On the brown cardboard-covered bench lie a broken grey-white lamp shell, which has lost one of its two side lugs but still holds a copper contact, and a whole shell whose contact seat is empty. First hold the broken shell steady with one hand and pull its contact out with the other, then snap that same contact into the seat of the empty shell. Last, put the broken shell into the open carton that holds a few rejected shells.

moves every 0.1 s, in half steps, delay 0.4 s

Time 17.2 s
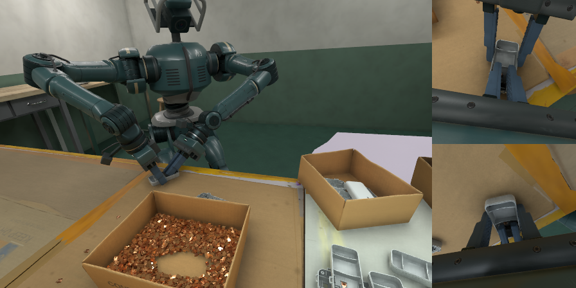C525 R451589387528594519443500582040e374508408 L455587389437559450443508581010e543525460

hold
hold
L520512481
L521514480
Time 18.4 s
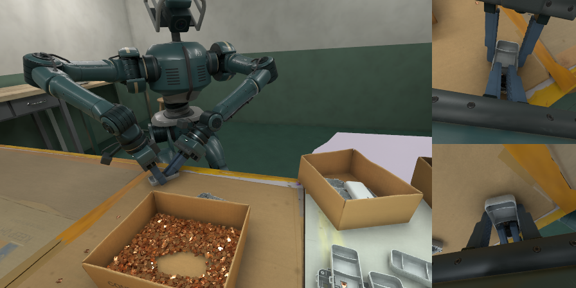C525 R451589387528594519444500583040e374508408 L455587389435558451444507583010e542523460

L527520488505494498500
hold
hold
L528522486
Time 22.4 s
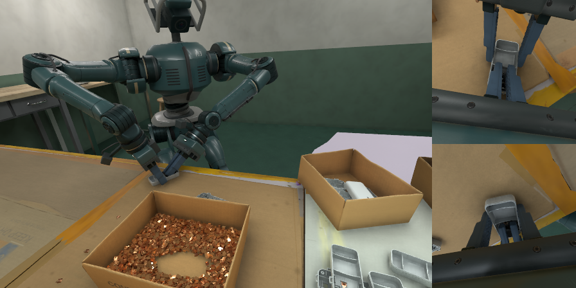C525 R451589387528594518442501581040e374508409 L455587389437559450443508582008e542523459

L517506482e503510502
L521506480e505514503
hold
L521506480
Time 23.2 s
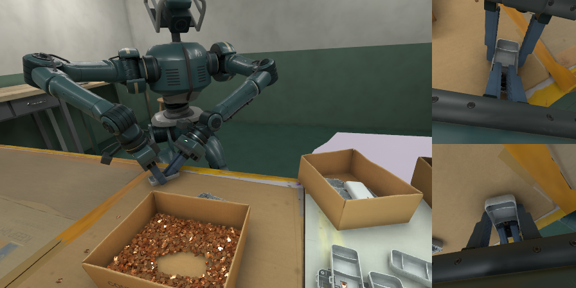C525 R451589387528594518444501583040e374508409 L455587389436559451444506582010e543525460

L505500487
L502500488
L504500484
L509502480
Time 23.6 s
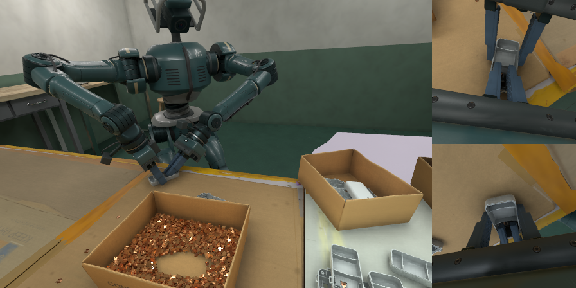C525 R451589387528594518444501583040e374508409 L455587389436559451443506582010e543525460

L515504477
L519506474
L521506475e500498500
Le502494501
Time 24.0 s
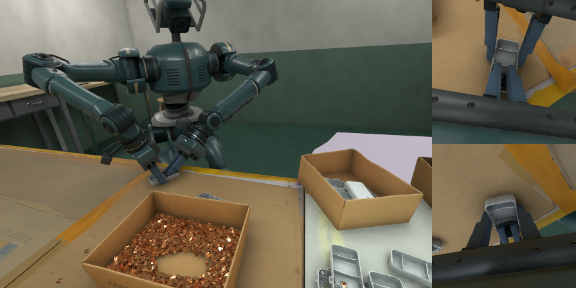C525 R451589387528594518443501582040e374508409 L455587389437560451443507582010e542525460

hold
hold
L523510476
L523514476
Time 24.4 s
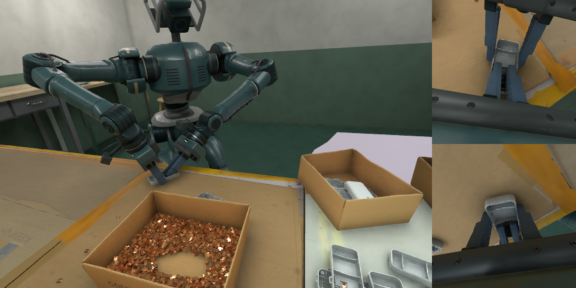C525 R451589387528594518444501583040e374508409 L455588389436559452444506583010e542525460

L521514475
L520514477
L518514476
hold
hold
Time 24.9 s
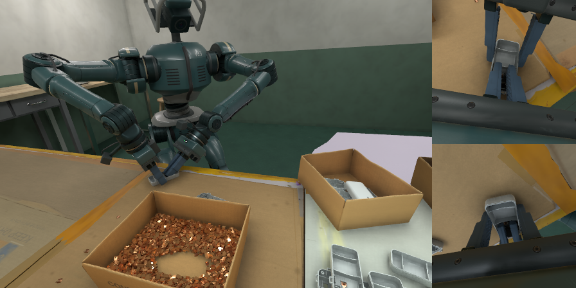C525 R451589387528594518444501583040e374508409 L455588389435559452444506583009e542526460

L521516480500496496500
L524518481502496497500
L528518483503494499500
L529520484505494498500
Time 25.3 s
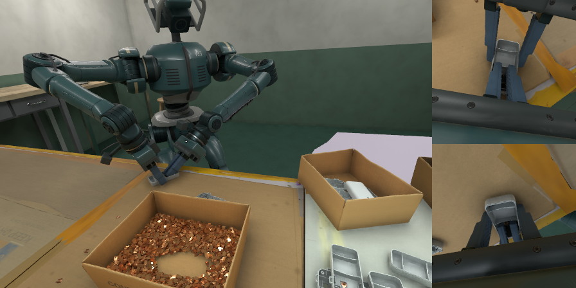C525 R451589387528594518444501583040e374508409 L455588389435559451444506583009e542526460

hold
L529520484
hold
hold
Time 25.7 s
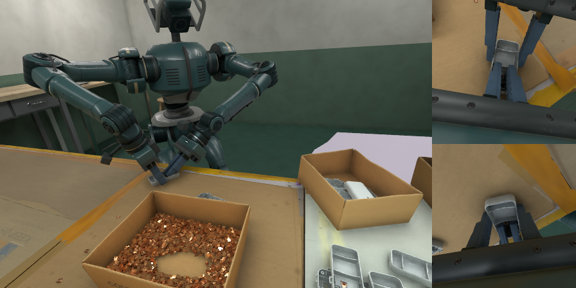C525 R451589387528594518444501583040e374508408 L455588389434558452444504583010e543527460

L529520484501494494490
hold
hold
hold
hold
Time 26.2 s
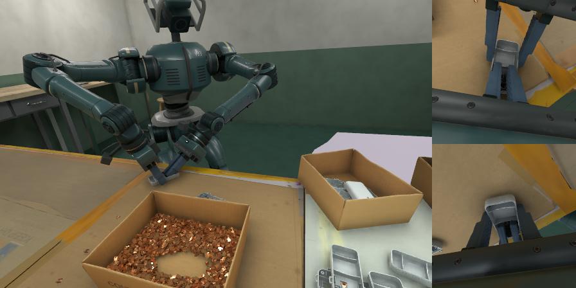C525 R451589387528594518444501583040e374508408 L455588389433558453444503583010e544529461

L527522488
hold
hold
L526518487
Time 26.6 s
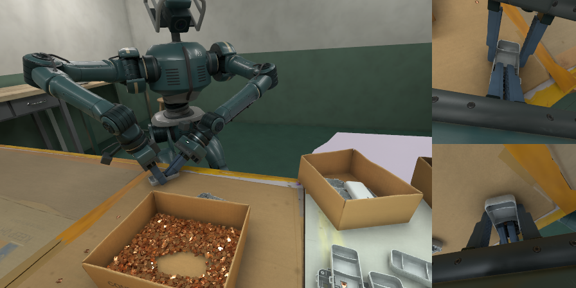C525 R451589387528594518443501582040e374508408 L455587388433557452444503583005e544529461

L526516487
L526512487
L524508486
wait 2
L524506486
L522504485
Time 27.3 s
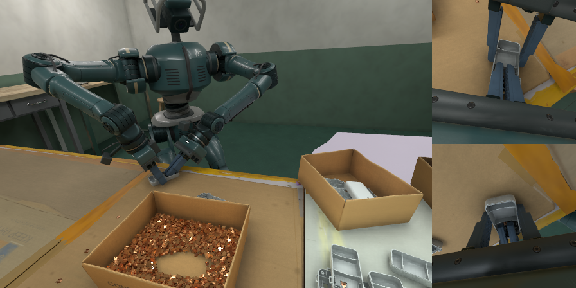C525 R451589387528594518443501582040e374508409 L455587388433558453444503583005e544529461

hold
L522502485
hold
hold
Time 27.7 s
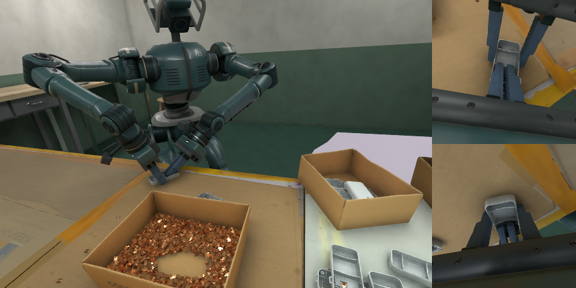C525 R451589387528594518443501582040e374508409 L455587388434558453444503583005e544528461

L520500484
L520498484
L520498484
L519496483
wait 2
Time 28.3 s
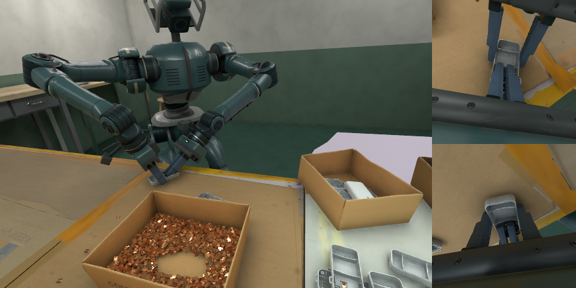C525 R451589387528594518443501582040e374508409 L455587388434559453444503583005e543528460

L519494483
hold
L517492482
L517492482
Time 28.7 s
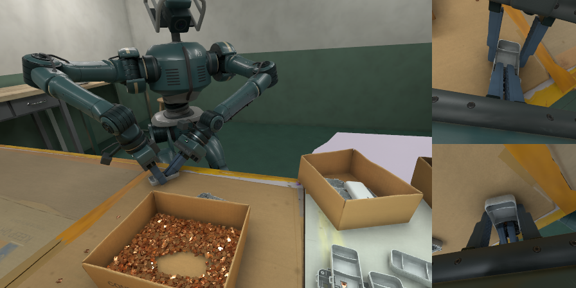C525 R451589387529594518443501582040e374508409 L455587388435560453444503583005e543527460

hold
hold
L515496481
hold
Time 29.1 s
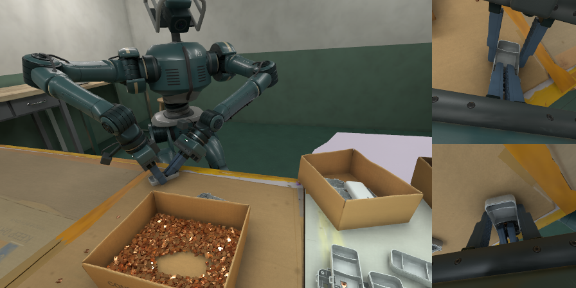C525 R451589387529594518443502582040e373508409 L455587388435560454444503583005e543527460

hold
L510496487498496499500
L507496492500496500500
L502498497502496501500
L496500503503498502500
L499490506
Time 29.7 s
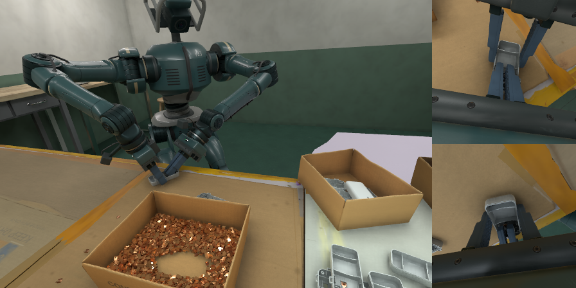C525 R451589387529594518443501582040e374508409 L456586388435560454444503583005e543527460

L505478507503500502500
L512470507
L509472508503500502500
L505484503
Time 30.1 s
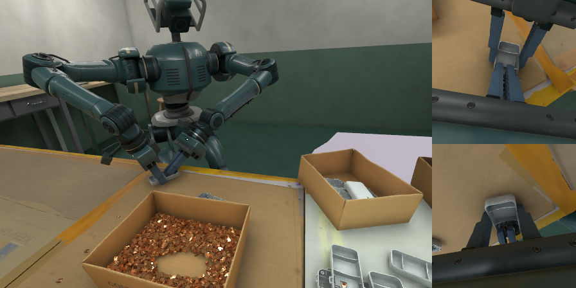C525 R451589387528594518442501582040e374508409 L456585389435560453442501582005e543525460

hold
L499502497
hold
R488536509
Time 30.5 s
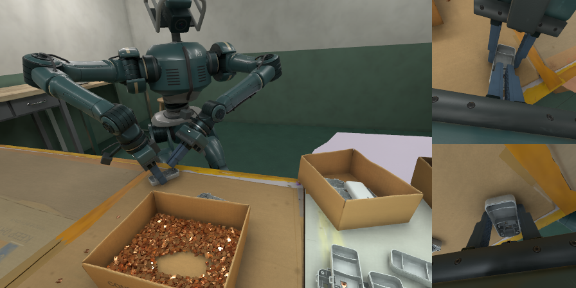C525 R451589387528594518442501582040e374508409 L458579391434560454442499581005e547521462

R493520505
R497506501501498503518
R499502502501498503500
R500502500
hold
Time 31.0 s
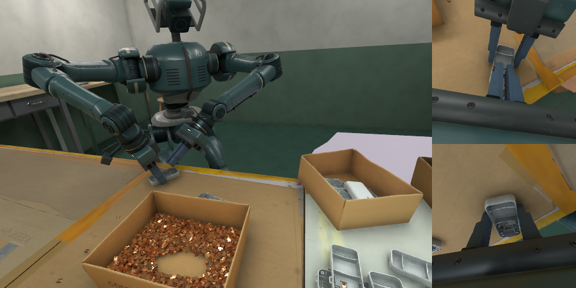C525 R451589387528594518442501582040e374508409 L458579390434560454442499582005e547521462

hold
hold
hold
hold
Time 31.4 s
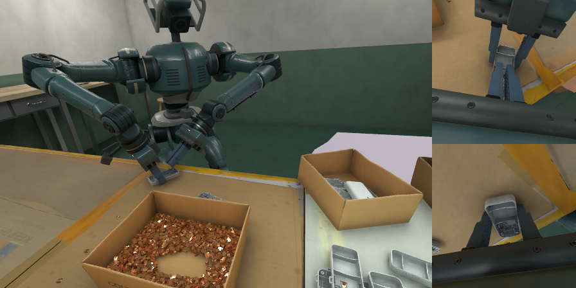C525 R450589387527594519442500581041e374508409 L458579390434560454442499582005e547521462

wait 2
R500498500499498502500
R500490500498484503500
R502478497494470506503
R504472493492464507500
R508474491491464508500
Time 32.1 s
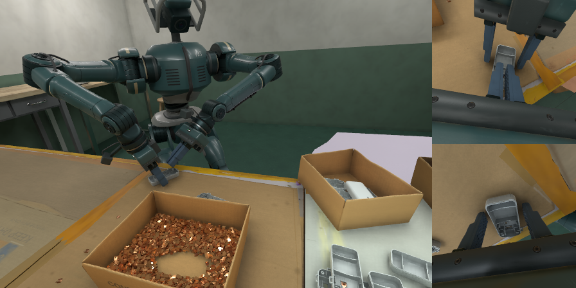C525 R451589387526595519441500581058e374508408 L458579390434560454442499582005e547521462

R511476488491464508500
R516478484490462506500
R520478481490462506500
R522480481490464506504
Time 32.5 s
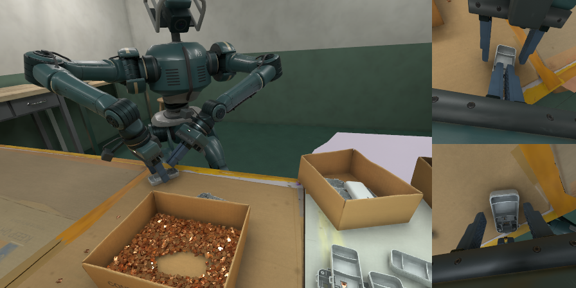C525 R451585386520596520428500570061e377506408 L458579390434560454442499582005e547521462

R526482478490464506500
R527484476489462503503
R530486475489464503500
R531486474487464502500e541488496
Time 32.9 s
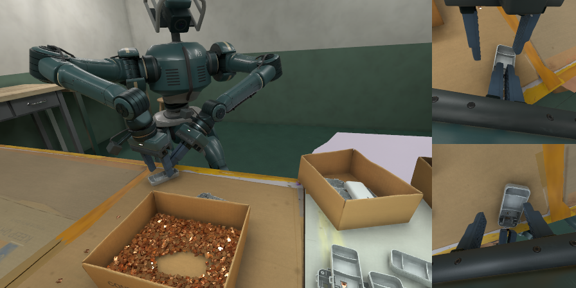C525 R454580383510598517412501548061e384503406 L458579390434560454442499581005e547521462

R535488471487464502500
R536488470488462500503
R537490470488462500500
R537492470487464499500
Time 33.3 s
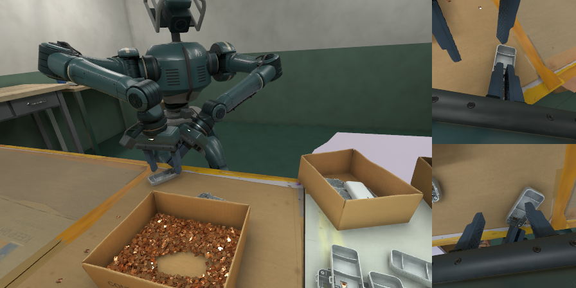C525 R460577379504599511403501523066e392502404 L458579390434560454442499581005e547521462

R537494470488464498500
R538494469488464498500
R538494469489464496500
R539494471489462496500
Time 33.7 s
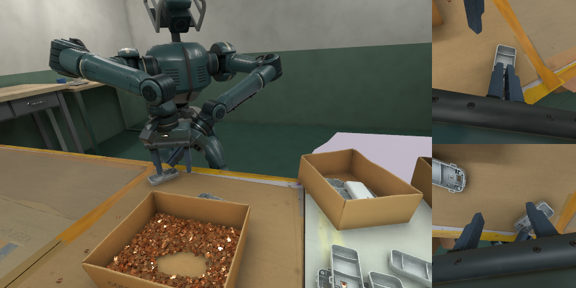C525 R467574372501600503400501496069e401501403 L458579390434560454442499581005e547521462

R536498472489462496500
R536500472489464496500
R535500474490464494500
R534500476491464492500
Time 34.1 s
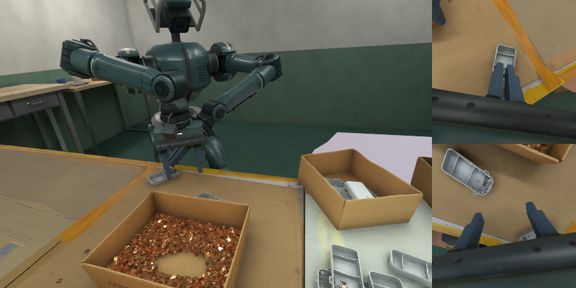C525 R475573366503600495405502470069e408502403 L458579390434560454442499581005e547521462

R533502477491462492500
R530502480491462492500
R526504482492464491500
R525506484492466491500
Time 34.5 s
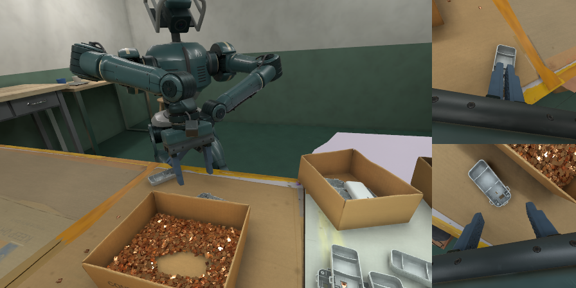C525 R482572361509599489416501446069e413504403 L458579390434560454442499581005e547521462

R522512485492472493500
R519514487496480495500
R511510492499490497500
hold
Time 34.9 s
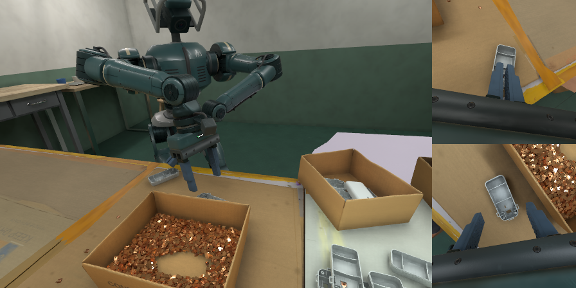C525 R489573356518597486434502425069e415507403 L458579390434560454442499582005e547521462

hold
hold
R506524497498500499496
R513546493498498499492
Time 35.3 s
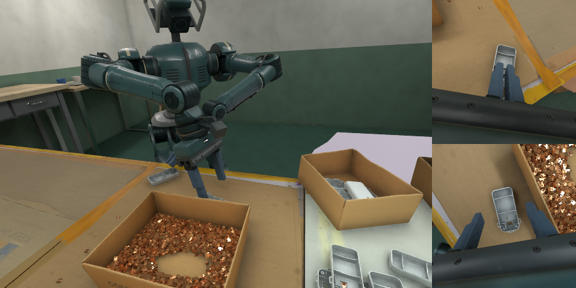C525 R493575354524596486446502416069e417511403 L458579390434560454442499582005e547521462

R515554494
R512542495
R509534496
R506530497
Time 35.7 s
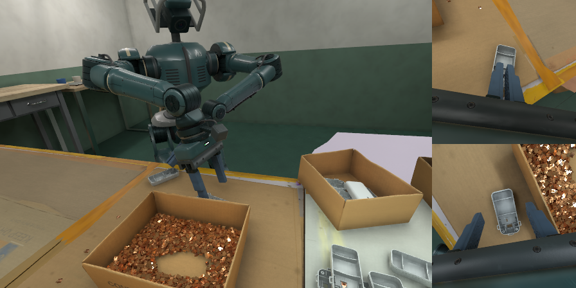C525 R494578353525596486446501416063e418512403 L458579390434560454442499581005e547521462

R504518497
hold
hold
hold
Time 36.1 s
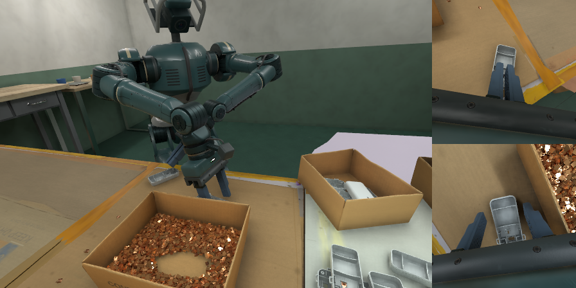C525 R496587352525596486447501415061e422518403 L458579390434560454442499582005e547521462

R498500499499500502460
R500500500499500502460
R500500500500500500460
R500500500500502500460
R500500500500502500490
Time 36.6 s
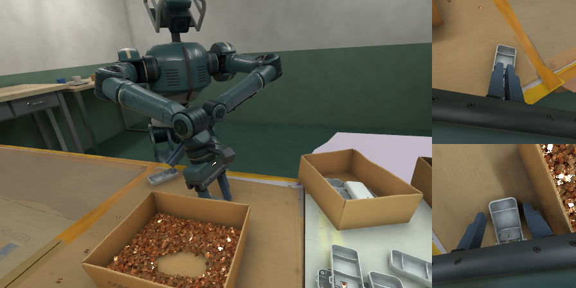C525 R496588352525596486447501415061e423519403 L458579390434560454442499582005e547521462

R500500500500500500490
R500500500500498500490
hold
R500500500
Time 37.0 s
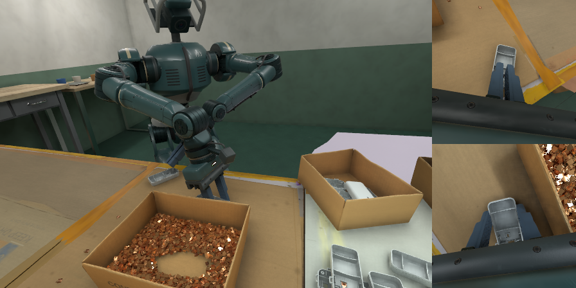C525 R496588352524596486446501416040e424519403 L458579390434560454442499582005e547521462

hold
hold
hold
hold
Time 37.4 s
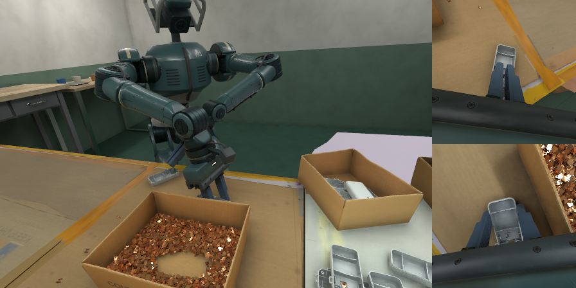C525 R496588352524596486447501415040e424519404 L458579390434560454442499582005e547521462

R500494500500516500500
R498488499500532500500
R496486503500538500500
R494486503501538498500e498474499
R493488505500538500500
R492488507500538500500
R491490511500538500500
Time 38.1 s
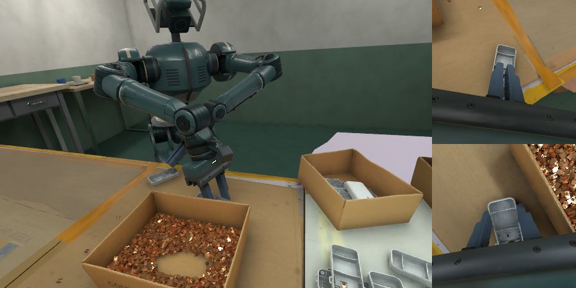C525 R496587352522596482435501424040e424518403 L458579390434560454442499582005e547521462

R489490512500538500500 L500500500
R488492514500538500500
R487492515500538500500
R487494515503538499500
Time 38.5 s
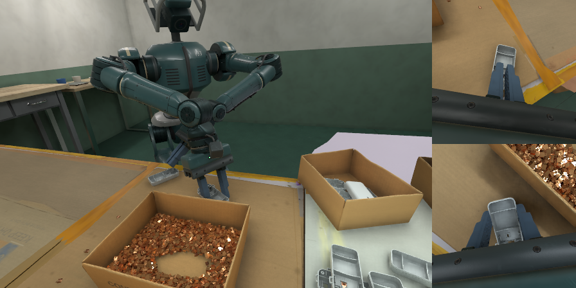C525 R494585353516596477417501444040e423513404 L458579390434560454442499582005e547521462

R486494517503538499500
R486496517500538500500
R485496519500538500500
R485498519500538500500
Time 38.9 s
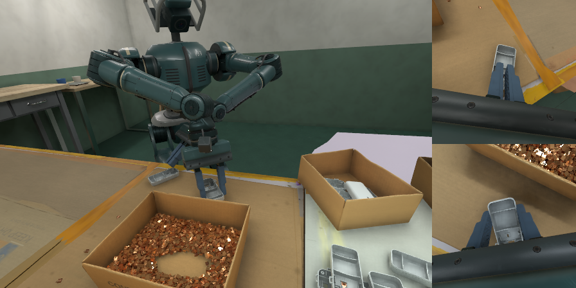C525 R492583356510596474405501469040e422509404 L458579390434560454442499582005e547521462

R485498519500540500500
R484500521502538501500
R484500521502538501500
R484500521500538500500
